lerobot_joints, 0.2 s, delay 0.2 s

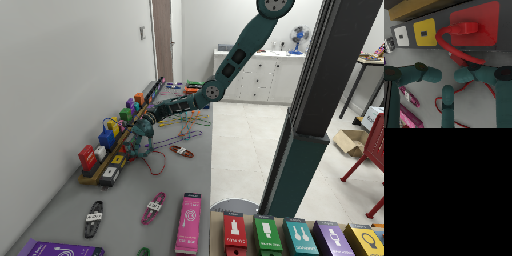R joints -2 22 47 84 -66 86, 521 203 29, 6 62 -78, -43 -69 -58, 20, tips 0 -19 136, 16 9 136, -16 9 136. Torso joints 811. Base. Camera 107 762 580, 24 -81 -53, -96 -30 1
{"j1.pos": -1.7, "j2.pos": 22.5, "j3.pos": 47.1, "j4.pos": 84.3, "j5.pos": -65.9, "j6.pos": 86.5, "grip.pos": 14, "thumb_x.pos": 0.0, "thumb_y.pos": -18.5, "thumb_z.pos": 136.4, "index_x.pos": 16.1, "index_y.pos": 9.3, "index_z.pos": 135.9, "middle_x.pos": -15.7, "middle_y.pos": 9.0, "middle_z.pos": 136.3, "t1.pos": 811.0, "forward.pos": 0.0, "left.pos": 0.0, "turn_left.pos": 0.0}

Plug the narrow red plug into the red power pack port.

{"j1.pos": -1.2, "j2.pos": 25.5, "j3.pos": 37.2, "j4.pos": 89.0, "j5.pos": -66.5, "j6.pos": 80.4, "grip.pos": 14, "thumb_x.pos": 0.0, "thumb_y.pos": -18.5, "thumb_z.pos": 136.4, "index_x.pos": 15.0, "index_y.pos": 9.3, "index_z.pos": 136.4, "middle_x.pos": -15.1, "middle_y.pos": 8.6, "middle_z.pos": 136.0, "t1.pos": 811.0, "forward.pos": 0.0, "left.pos": 0.0, "turn_left.pos": 0.0}
